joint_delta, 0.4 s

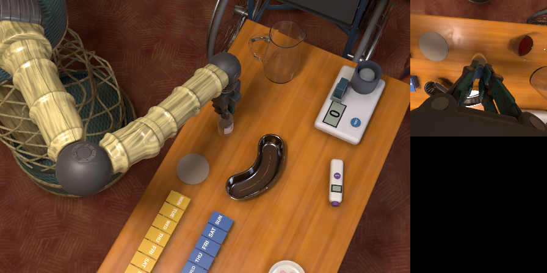R joints 145 77 18 120 -89 -69 93, 554 -490 899, 0 0 -100, 84 54 0, 13. Torso joints 665. Camera 325 -1213 2389, 9 40 -91, 95 -30 -4

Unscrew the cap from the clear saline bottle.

R491500506500499500303500
